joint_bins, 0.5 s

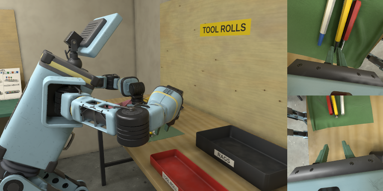R joints 113 69 -79 114 108 -74 -57, 461 -263 96, 1 47 -88, 99 14 8, 44. L joints 112 17 -87 103 82 -93 4, 454 20 30, 0 0 -100, -99 -15 0, 11. Torso joints 346. Base. Camera 11 -1136 501, 37 90 -24, 92 -39 -2

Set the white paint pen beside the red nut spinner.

128 128 128 128 128 128 128 101 131 128 131 129 131 125 129 32 128 128 128 128
